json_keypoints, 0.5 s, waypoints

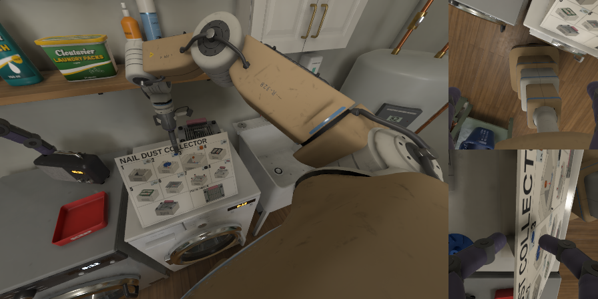R 501 -223 260, -6 3 -100, -92 39 7, 33, tips 0 -26 146, 0 24 146. L 398 95 486, 0 0 -100, 0 -100 0, 126, tips 0 75 146, 0 -74 147. Base. Head -45 44. Camera 75 -59 648, 51 -51 -70, -71 -71 0
{"right": {"points": [508.6, -226.9, 379.4, 525.5, -233.6, 257.8, 477.0, -212.8, 261.5], "thumb": [0.0, -25.7, 146.1], "index": [0.0, 23.8, 146.4]}, "left": {"points": [398.6, 95.2, 605.6, 398.3, 22.4, 485.4, 398.4, 168.5, 485.7], "thumb": [0.0, 74.6, 146.0], "index": [0.0, -74.1, 146.5]}, "base": [0.0, 0.0, 0.000], "head": [-0.784, 0.769]}

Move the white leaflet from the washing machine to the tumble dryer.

{"right": {"points": [508.1, -226.9, 377.3, 521.4, -231.7, 256.1, 480.4, -214.3, 259.1], "thumb": [0.0, -20.4, 146.3], "index": [0.0, 20.6, 146.8]}, "left": {"points": [398.4, 95.3, 605.6, 398.3, 22.5, 485.5, 398.4, 168.6, 485.7]}, "base": [0.2, 0.1, 0.000]}
